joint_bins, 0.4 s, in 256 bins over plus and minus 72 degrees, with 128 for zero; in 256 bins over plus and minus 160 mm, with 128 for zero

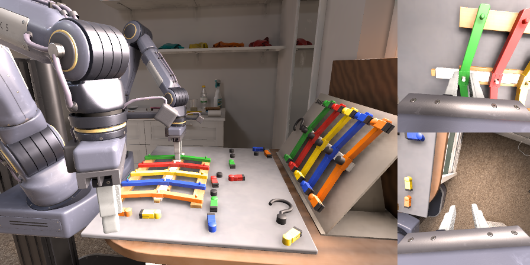R joints 33 7 10 94 -21 72 -37, 381 -428 984, 0 0 -100, 34 -94 0, 34. L joints -23 24 -6 122 -24 43 35, 358 131 857, 0 0 -100, -1 -100 0, 21. Torso joints 447. Base. Camera 545 -708 1190, -12 95 -27, 99 12 -2

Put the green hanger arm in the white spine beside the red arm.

128 128 128 128 128 128 128 78 128 128 128 128 128 128 128 78 128 128 128 128
